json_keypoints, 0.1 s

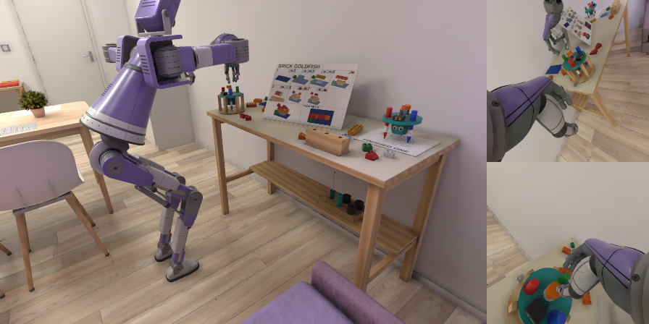R 565 135 936, 0 0 -100, 95 31 0, 37, tips 15 20 124, 24 72 125, 6 72 125, -10 40 65. L 392 383 924, 1 0 -100, -75 66 0, 39, tips 15 -20 124, 24 -74 125, 7 -74 125, -10 -40 66. Base. Camera -316 -1212 1168, 51 75 -43, 81 -59 -6
{"right": {"points": [565.2, 135.4, 1056.3, 538.3, 126.4, 936.3, 592.4, 143.7, 936.3], "thumb": [15.4, 20.4, 124.4], "index": [24.2, 72.0, 125.0], "middle": [6.4, 72.4, 125.1], "ring": [-9.9, 40.1, 65.0]}, "left": {"points": [391.4, 382.9, 1044.0, 369.9, 403.0, 923.9, 414.2, 363.6, 924.0], "thumb": [14.6, -19.8, 124.1], "index": [24.1, -74.2, 125.4], "middle": [6.8, -73.8, 125.2], "ring": [-9.9, -40.0, 65.8]}, "base": [0.0, 0.0, 0.000]}

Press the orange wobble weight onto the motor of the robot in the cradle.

{"right": {"points": [571.0, 135.9, 1049.7, 544.4, 127.1, 929.7, 598.5, 144.5, 929.8], "thumb": [15.6, 19.8, 124.4], "index": [24.2, 71.7, 125.0], "middle": [6.4, 72.2, 125.1], "ring": [-9.9, 40.0, 65.5]}, "left": {"points": [391.1, 382.7, 1044.0, 369.6, 402.8, 923.9, 413.9, 363.4, 924.1], "thumb": [14.6, -19.1, 124.1], "index": [24.1, -74.3, 125.4], "middle": [6.8, -73.8, 125.1], "ring": [-9.9, -40.1, 65.7]}, "base": [-0.1, 0.1, 0.000]}
